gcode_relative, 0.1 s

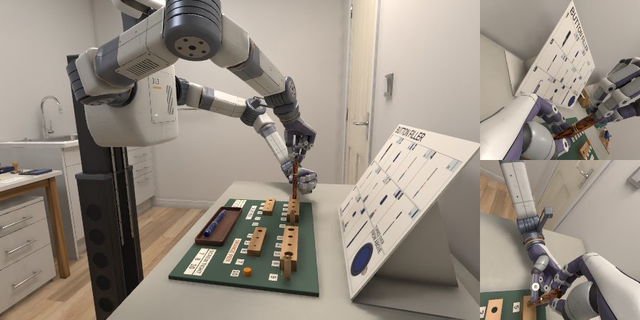R 546 27 964, -2 0 -100, 54 84 -1, 8, tips 14 34 125, 24 58 125, 7 58 125, -10 41 57, -22 42 51. L 549 33 888, -39 -92 1, -92 39 8, 9, tips 14 -34 124, 23 -57 126, 5 -58 125, -10 -43 56, -22 -41 51. Base. Camera 570 -825 1121, -22 96 -18, 97 22 -3

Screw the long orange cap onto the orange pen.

T1 G91 G1 X-0.5 Y-0.6 Z-0.2 A-0.2 B0.4 C-7.7 S0.0
T2 G91 G1 X0.0 Y0.0 Z0.0 A0.0 B0.0 C0.0 S0.0
